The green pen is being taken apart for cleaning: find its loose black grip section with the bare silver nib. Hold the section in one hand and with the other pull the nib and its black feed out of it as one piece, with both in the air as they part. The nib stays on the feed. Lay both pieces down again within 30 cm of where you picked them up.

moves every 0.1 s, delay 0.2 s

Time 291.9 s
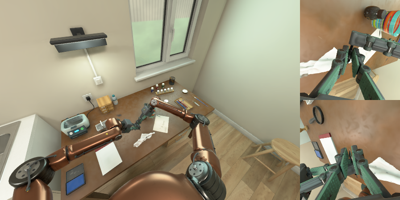C544 R474695372439569461558572537009e587652346 L475695363551577539565436540010e385627269

R500499500500500500492
hold
hold
hold
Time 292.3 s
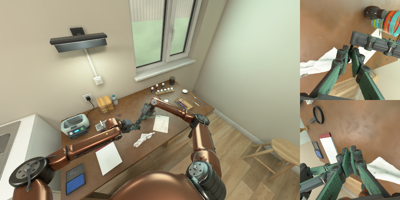C544 R474695372439569461558572537005e587652346 L475695363552576539565436540010e385627269

hold
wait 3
R499499501
R497499503
R495499506
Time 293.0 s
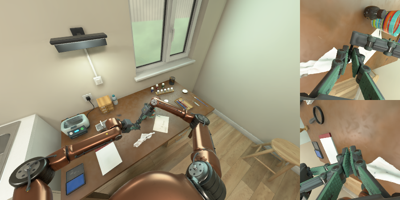C544 R474695373439569461558572537004e587652346 L475695363551576539565436540010e385627269

R494499508
R493499512
R492499516
R490499518
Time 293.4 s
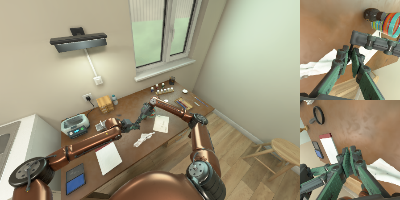C544 R472695375439569461558572537005e584652347 L474695364551577539565436541010e385627269

R488500518
R487499519
R488499518
R490499515
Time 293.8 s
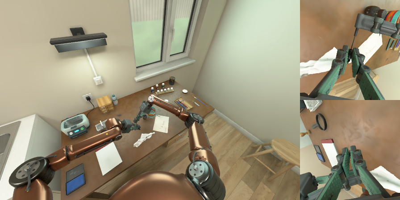C544 R468695381439569461558572537005e577652349 L475695363551577539565436540010e385627269

R493500511
R496499506
R498500502
hold
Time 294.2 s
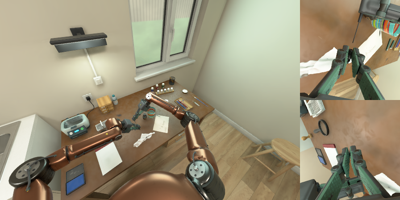C544 R466695386439569461558572537005e572652351 L475695363551577539565436540010e385627269

hold
hold
R501501500501500497500 L497501497499500502500
R502502501503500495500 L493502495497500504500
R504505502506500490500 L486503491495500508500
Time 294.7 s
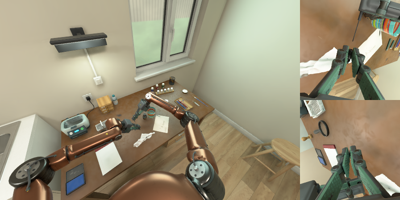C544 R465695386439569461558572537005e571652351 L475695363551577539565436540010e385627269

R505507502509500486500 L481504488493500511500
R506510502510500483500 L479506487491500514500
R507510503511500482500 L478508488490500515500
R508511504511500481500 L480510493489500516500
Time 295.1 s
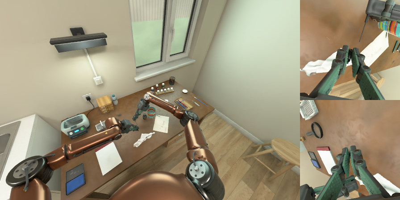C544 R466696387447577466565563542005e570649352 L471696360545582535570443544010e385623269

R508510504512500481500 L483511497489500517500e524480520
R507510503512500481500 L485511500489500517500
R507510503512500481500 L487511501489500517500
R507510503511500482500 L487511502489500516500
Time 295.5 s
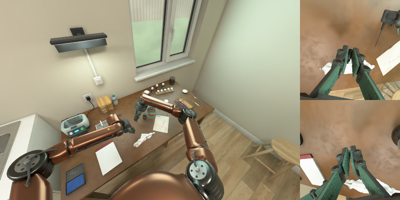C544 R470701388469593479579537549005e565644355 L463700357526594521580467550010e393615276

R507510503511500482500 L487512503490500516500
R506513503509500484500 L489514502491500514500
R504515502508500487500 L491517502493500512500
R503520502505500492500e489502500 L495520501
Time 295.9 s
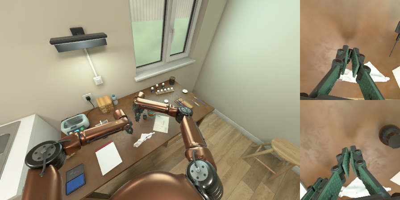C544 R472704390491599493584511553005e558642356 L458704358507599508584490553010e404613283

R501521501 L497522500
R501520500 L499520499500500501500
R500516499500500500500 L500515499
R500510499 L500510500
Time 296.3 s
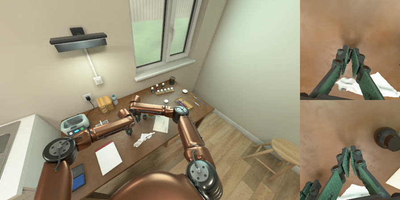C544 R473712390501600498585500553005e555643356 L456712358498600503585500553010e409618286

R500505499 L500506500
hold
hold
R500500500
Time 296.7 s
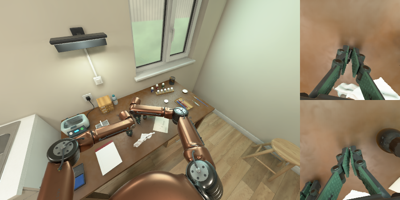C544 R473715390501600498585500553005e555645355 L456715358498600503585500553010e410619286

hold
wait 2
R500500499500500500513 L500501499500500500511
hold
hold
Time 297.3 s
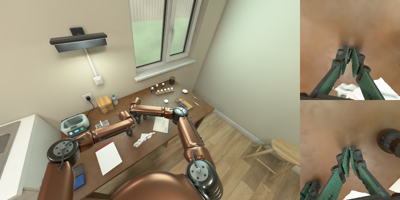C544 R473716390501600498585500553005e555645355 L456715358498600503585500553011e410619286

hold
hold
hold
hold
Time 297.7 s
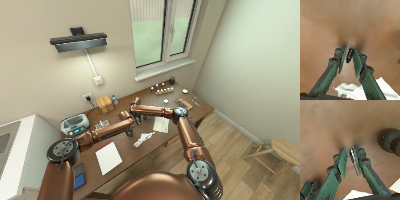C544 R473715390501600498585500553019e555645355 L456715358498600503585500553020e410619286

L500501500e502497501
R501500500
L501500500
R500499500
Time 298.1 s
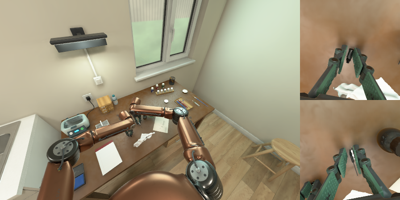C544 R473715390501600498585500553019e555645355 L456715358498600503585500553020e410619286

R500497500 L501498500
R500494500 L500494500
R501488499 L500488499
R502481497500500500531 L498481497500500500528
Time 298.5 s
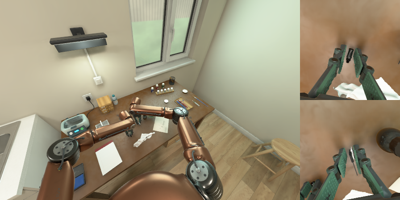C544 R473715390501600498585500553019e555644355 L456715358498600503585500553021e410618286

R505473491 L495474490
R509467485 L491467483
R514461477 L487461475e473467483
R517457472 L485457470500500500500
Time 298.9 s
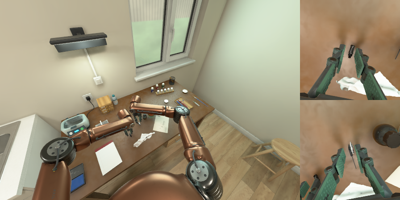C544 R475706387501600498585500553034e558641356 L454706355498600503585500553033e406613284

R519457470 L483457469
R518460471 L484460470
R514469477 L487470476
R510479484 L492479484
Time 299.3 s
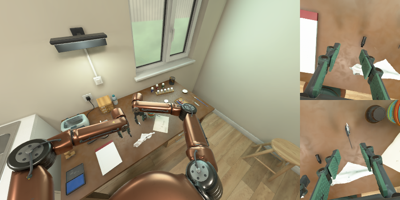C544 R481691378500600499585500553050e567635356 L448691345498600504585500553049e395601276

R505489492 L496489491
hold
hold
R500500499
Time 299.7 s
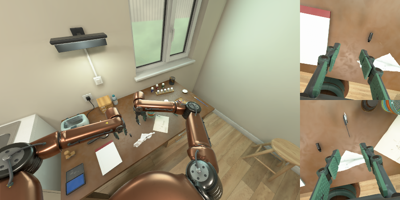C544 R484685374501600499585500553050e570632356 L446685340498600503585500553049e391597272

L500500500
hold
hold
hold
L500500500
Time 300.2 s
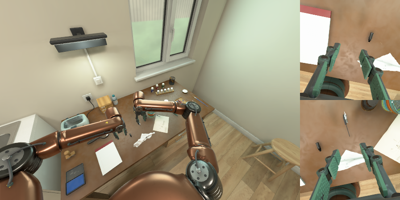C544 R484686373501600498585500553050e570632356 L446685341498600503585500553049e391597272

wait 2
R500499500
Re501498501 Le500499500
R500498500e500501503 L500499500e499501500
Re500504504 Le497504500
Re500508505 L499498500e496507500
Re499510505 Le495508500
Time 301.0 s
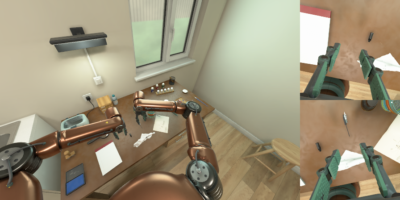C544 R484684373501600498585500553050e571631356 L447684340498600503585500553049e392596272

Re499512506 L500498499e495510501
Re499513506 Le495511501
Re498513507 Le495512502
Re498513507 L500499500e496512502
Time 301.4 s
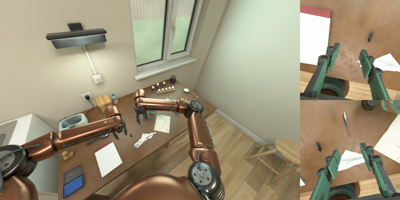C544 R487676369501600498585500553050e573627354 L449676336498600503585500553049e392592268

R500499499e498513507 Le496512502
Re498512506 L500500500e496511502
R500500500e498510506 Le497509502
Re497508505
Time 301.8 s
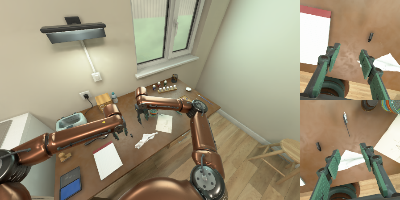C544 R490669364501600498585500553050e575623352 L452669332498600503585500553049e394588264

R500501500 L500501500
hold
L500500499
R500500499
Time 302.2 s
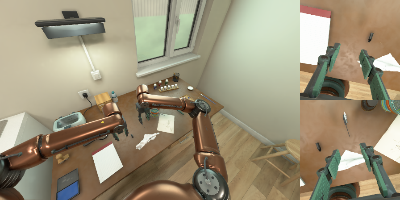C544 R492663360501600498585500553050e577620349 L455663328498600503585500553049e395584260

hold
hold
hold
R501500500500499500510
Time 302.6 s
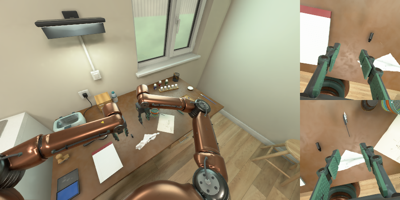C544 R492663361501600498585500553050e577620350 L454663328498600503585500553049e395584261

R503502500501497501500
R508505501503494502500e515495497 L500500500
R516509501505488505500e533491491
R524514502506482507500e547491485 L502500501
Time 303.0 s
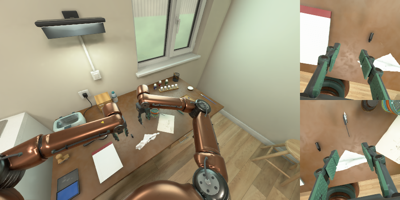C544 R493663361500600499583500556060e579620349 L454663328498600503585500553049e395584261

R530517502507477509500 L507502508
R533519503509475510500 L514507515500499500462
R532520504509474511500 L522513527
R530519504509473511500 L529517535499499500500
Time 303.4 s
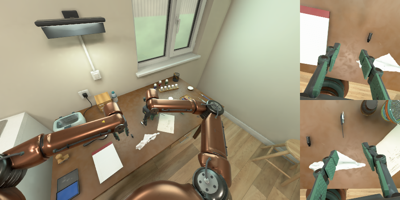C544 R501668361491599506568502573060e592617345 L456663329498600503585500553049e396585262

R524518505507474512500 L534519540
R518517507506475514500 L535520542500499499500e546519532
R511516509505475516500 L535519542500499499500e549519529
R507514510504475517500 L535519543e553521527
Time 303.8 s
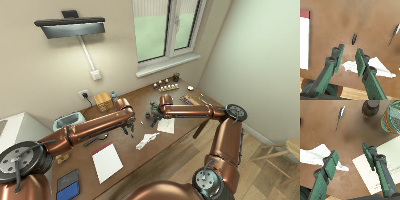C544 R512676363471595510537502593060e616611329 L468670344498600501584501555021e412592275

R505513510504477517500 L536519542501499499500e557524526
R504512510503479516500 L535520542501499499500e560525521
R503509508503483513500 L531520537
R502505506502488509500 L525521530501499500500
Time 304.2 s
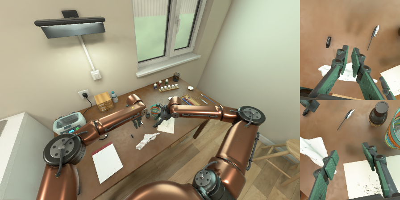C544 R514681367450587502508502600060e624606322 L480677359500600499583501556011e433601284

R501503503502493505500 L516522519
L508522510
L502517504
L500512501
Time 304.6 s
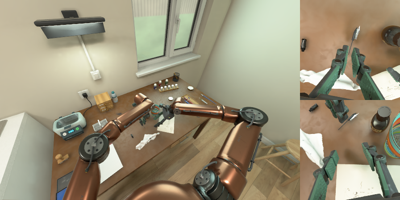C544 R515683368443582498496499600060e624606321 L487685367500600499583501556011e448609287

L500506500
hold
hold
hold
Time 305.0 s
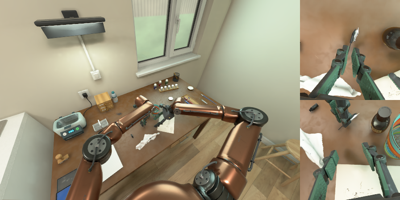C544 R515683369443582498496499600060e624606321 L487688368500600500583500556011e448611287

hold
L499504499500499500500
L499508499500498500500
L499510499
L500508499
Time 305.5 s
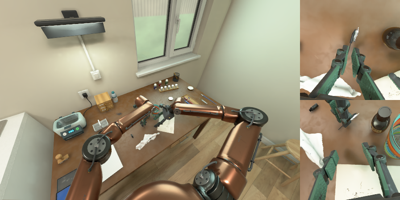C544 R515683369443582498496499600060e624606321 L487689368500600500582500557011e448612287

L500505499
hold
hold
L500499500500500500495
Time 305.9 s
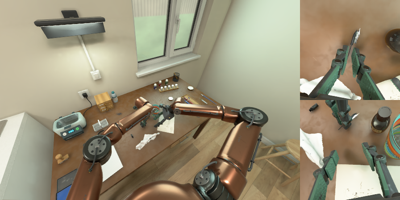C544 R515683368443582498496499600060e624606321 L487692367500600500582500558011e448613287

L500500500
hold
hold
hold
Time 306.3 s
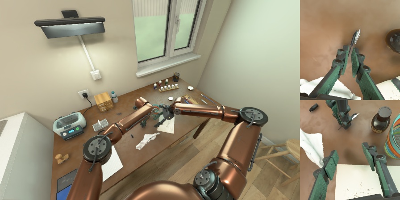C544 R515683369443582498496499600060e624606321 L487692367500600500582500558004e448613288

hold
L500501499
hold
hold
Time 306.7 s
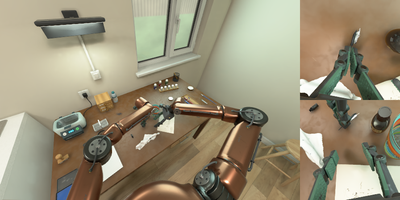C544 R515683369443582498496499600060e624606321 L487692367500600500582500558003e448614288

L499500499
L498500499
L497500498
L496500497
L496500497
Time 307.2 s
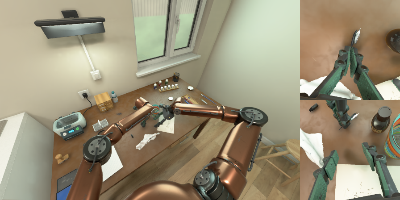C544 R515683369443582498496499600060e624606321 L487692367500600500582500558003e447613287

L496500497
L496500497
L496500497e494496499
L496500497e495495499
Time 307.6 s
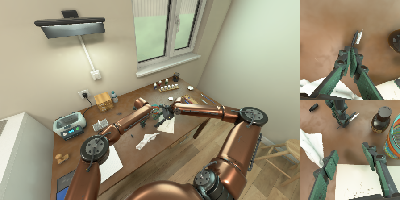C544 R515683369443582498496499600060e624606321 L486692366500600500582500558003e445613287

L497500497
L498500498
hold
hold
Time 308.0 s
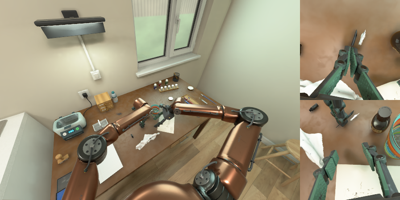C544 R515683369443582498496499600060e624606321 L485692365500600500582500558003e443612287

L499501499
L498501499
hold
hold
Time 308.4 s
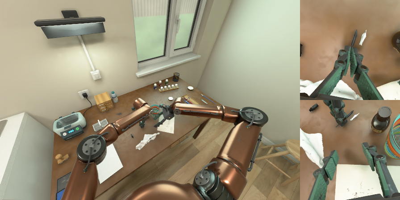C544 R515683369443582498496499600060e624606321 L485692365500600500582500558003e443612287

hold
L499501499500500500495
hold
hold
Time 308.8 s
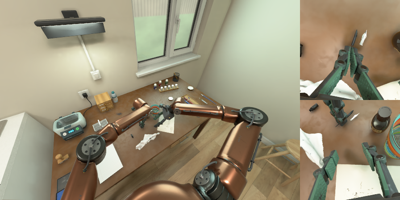C544 R515683369443582498496499600060e624606321 L484692365500600500582500558003e442612287

hold
hold
L500503500
hold
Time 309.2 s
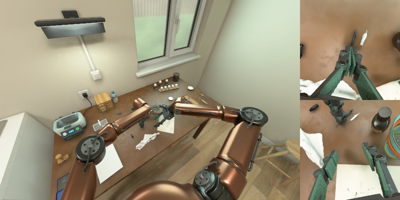C544 R515683369443582498496499600060e624606321 L484692365500600500582500558000e442611287

hold
L500502500
L500501500
L500499500
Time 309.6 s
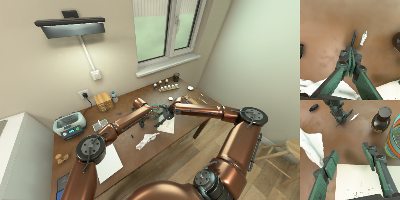C544 R515683369443582498496499600060e624606321 L484692365500600500582500558000e442611287

L500497500
L500496500
hold
L500498499
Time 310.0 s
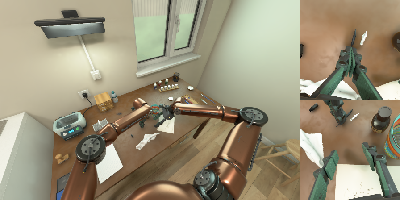C544 R515683368443582498496499600060e625606321 L484691365500600500582500558000e443611287

hold
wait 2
L500500500500501500510
L499500500500501500509
L499501500
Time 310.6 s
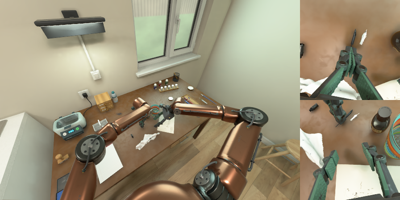C544 R515683369443582498496499600060e624606321 L484691365500600500582500558000e442611287

L499502500
L500503500
L500504499
L500503499
